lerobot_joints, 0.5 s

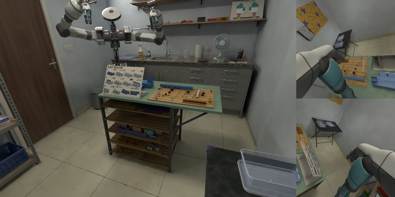R joints 113 47 -57 104 -104 106 -131, 649 -220 1495, 0 0 -100, 100 0 0, 119, tips 21 -14 152, 30 130 154, 6 130 155. L joints 87 48 -26 98 59 -111 24, 695 392 1427, 0 0 -100, -100 0 0, 119, tips 21 13 152, 30 -130 154, 6 -130 154. Torso joints 543. Base. Camera 2326 -23 1395, -89 18 -41, 21 98 -4
{"right_j1.pos": 113.5, "right_j2.pos": 47.4, "right_j3.pos": -56.9, "right_j4.pos": 104.0, "right_j5.pos": -104.3, "right_j6.pos": 106.4, "right_j7.pos": -130.6, "right_grip.pos": 100, "right_thumb_x.pos": 21.3, "right_thumb_y.pos": -13.6, "right_thumb_z.pos": 151.9, "right_index_x.pos": 30.0, "right_index_y.pos": 129.6, "right_index_z.pos": 153.6, "right_middle_x.pos": 5.7, "right_middle_y.pos": 130.2, "right_middle_z.pos": 154.5, "left_j1.pos": 87.0, "left_j2.pos": 48.2, "left_j3.pos": -25.5, "left_j4.pos": 97.8, "left_j5.pos": 58.8, "left_j6.pos": -111.4, "left_j7.pos": 24.5, "left_grip.pos": 100, "left_thumb_x.pos": 21.4, "left_thumb_y.pos": 13.5, "left_thumb_z.pos": 151.9, "left_index_x.pos": 29.9, "left_index_y.pos": -129.6, "left_index_z.pos": 153.6, "left_middle_x.pos": 5.8, "left_middle_y.pos": -130.1, "left_middle_z.pos": 154.5, "t1.pos": 543.3, "forward.pos": 0.0, "left.pos": 0.0, "turn_left.pos": 0.0}

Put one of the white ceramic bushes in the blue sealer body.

{"right_j1.pos": 113.5, "right_j2.pos": 47.4, "right_j3.pos": -56.9, "right_j4.pos": 104.0, "right_j5.pos": -104.3, "right_j6.pos": 106.4, "right_j7.pos": -130.6, "right_grip.pos": 100, "right_thumb_x.pos": 21.2, "right_thumb_y.pos": -13.5, "right_thumb_z.pos": 151.9, "right_index_x.pos": 30.0, "right_index_y.pos": 129.5, "right_index_z.pos": 153.6, "right_middle_x.pos": 5.7, "right_middle_y.pos": 130.2, "right_middle_z.pos": 154.5, "left_j1.pos": 87.0, "left_j2.pos": 48.3, "left_j3.pos": -25.4, "left_j4.pos": 97.9, "left_j5.pos": 58.8, "left_j6.pos": -111.3, "left_j7.pos": 24.5, "left_grip.pos": 100, "left_thumb_x.pos": 21.4, "left_thumb_y.pos": 13.5, "left_thumb_z.pos": 151.9, "left_index_x.pos": 29.9, "left_index_y.pos": -129.6, "left_index_z.pos": 153.6, "left_middle_x.pos": 5.8, "left_middle_y.pos": -130.1, "left_middle_z.pos": 154.5, "t1.pos": 543.3, "forward.pos": -10.3, "left.pos": 78.2, "turn_left.pos": -8.9}
